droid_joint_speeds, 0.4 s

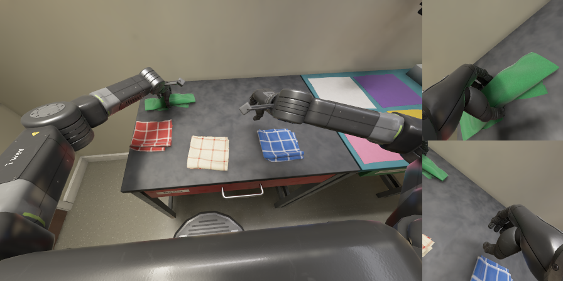R joints 66 58 -75 128 29 -75 73, 467 -204 973, 21 0 -98, 98 0 21, 31, tips 15 24 124, 21 70 125, 4 70 125, -13 70 122, -27 72 109. L joints 75 19 -90 52 52 -48 49, 685 149 858, 2 1 -100, -100 -1 -2, 49, tips 16 -10 125, 21 -75 126, 4 -74 125, -13 -70 122, -28 -58 109. Torso joints 331. Base. Head -5 56. Camera 72 -7 1410, 54 -5 -84, -9 -100 0

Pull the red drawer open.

[0.00, 0.00, 0.00, 0.00, 0.00, 0.00, 0.00, 0.67, 0.000, 0.000, 0.000, 0.000, 0.000, 0.000, 0.000, 0.000, 0.000, 0.000, 0.000, 0.000, 0.000, 0.000, 0.000, 0.00, 0.00, 0.00, 0.00, 0.00, 0.00, 0.00, 0.67, 0.007, -0.090, -0.027, -0.003, 0.038, -0.012, 0.000, 0.025, -0.008, 0.002, 0.001, -0.001, 0.001, -0.034, 0.001, 0.000, 0.000, 0.000, 0.000, 0.00, 0.00]
